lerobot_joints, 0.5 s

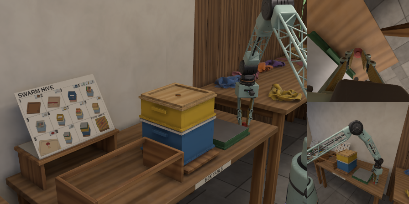R joints 42 54 91 0 35 3, 671 -571 33, 0 0 -100, -71 -71 0, 34. Torso joints 85. Base. Camera -290 1264 874, 64 -69 -34, -73 -68 -1
{"j1.pos": 41.7, "j2.pos": 54.5, "j3.pos": 90.9, "j4.pos": -0.1, "j5.pos": 34.8, "j6.pos": 3.5, "grip.pos": 19, "t1.pos": 84.6, "forward.pos": 0.0, "left.pos": 0.0, "turn_left.pos": 0.0}

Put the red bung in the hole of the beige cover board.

{"j1.pos": 41.7, "j2.pos": 54.5, "j3.pos": 90.9, "j4.pos": -0.1, "j5.pos": 34.8, "j6.pos": 3.5, "grip.pos": 1, "t1.pos": 84.7, "forward.pos": 0.0, "left.pos": 0.0, "turn_left.pos": 0.0}
